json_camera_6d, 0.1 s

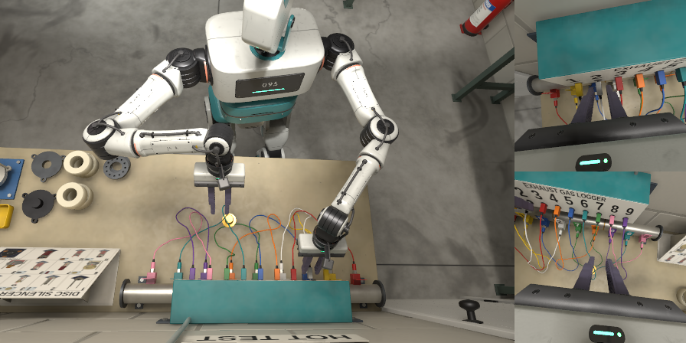R -109 109 908, -8 71 70, -100 -2 -9, 29. L 165 301 959, -9 69 72, -100 -4 -8, 29. Base. Camera 1214, 9 -32 -94
{"right": {"position": [-0.109, 0.109, 0.908], "rotation": [0.048, 0.702, -0.710, -0.996, -0.022, -0.089], "gripper": 0.029}, "left": {"position": [0.165, 0.301, 0.959], "rotation": [0.029, 0.725, -0.688, -0.996, -0.039, -0.084], "gripper": 0.029}, "base": [0.000, 0.000, 0.000]}

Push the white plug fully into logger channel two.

{"right": {"position": [-0.109, 0.109, 0.908], "rotation": [0.049, 0.701, -0.712, -0.996, -0.022, -0.090], "gripper": 0.029}, "left": {"position": [0.166, 0.310, 0.968], "rotation": [0.038, 0.718, -0.695, -0.996, -0.030, -0.085], "gripper": 0.029}, "base": [0.000, 0.000, 0.000]}
